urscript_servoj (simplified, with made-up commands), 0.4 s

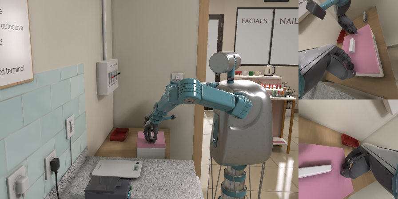R joints 99 17 -100 101 59 -100 122, 509 -86 985, 0 0 -100, 79 -62 0, 34, tips 15 22 124, 21 72 125, 4 71 125. L joints 122 34 -130 109 86 -25 25, 491 92 984, 0 1 -100, -61 79 0, 34, tips 15 -22 124, 21 -71 125, 4 -72 125. Torso joints 319. Base. Camera 369 1535 1508, 9 -98 -20, -100 -10 1
right: servoj([1.7298, 0.2998, -1.7443, 1.7606, 1.0330, -1.7509, 2.1209])
right: rq_move(165)
right: set_thumb([0.015, 0.022, 0.124])
right: set_index([0.021, 0.072, 0.125])
right: set_middle([0.004, 0.071, 0.125])
left: servoj([2.1262, 0.5918, -2.2768, 1.9036, 1.5024, -0.4347, 0.4393])
left: rq_move(165)
left: set_thumb([0.015, -0.022, 0.124])
left: set_index([0.021, -0.071, 0.125])
left: set_middle([0.004, -0.072, 0.125])
set_torso([0.319])
set_base([0.000, 0.000, 0.0000])

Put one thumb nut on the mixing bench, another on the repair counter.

right: servoj([1.7887, 0.1092, -1.8399, 1.4362, 1.3524, -1.8741, 2.5322])
right: rq_move(164)
left: servoj([1.7634, 0.6701, -1.8037, 1.6508, 1.9928, -0.8373, -0.6558])
left: set_index([0.021, -0.070, 0.125])
